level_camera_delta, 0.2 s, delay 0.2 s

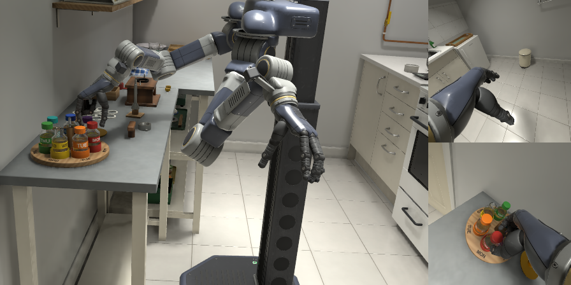R -341 440 1337, 3 99 -16, -98 0 -20, 28, tips 16 17 125, 15 76 126, 7 43 72, -10 41 63, -22 40 56. L 172 361 879, -21 91 -36, -68 12 72, 96, tips 15 12 123, 21 -106 124, 4 -106 125, -13 -107 122, -28 -104 102. Base. Camera 546, 2 34 94, 100 -7 0

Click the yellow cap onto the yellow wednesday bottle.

R495457535503502501501t500499500i500502500m500501502r500500502l500500503 L500500500 B500500500
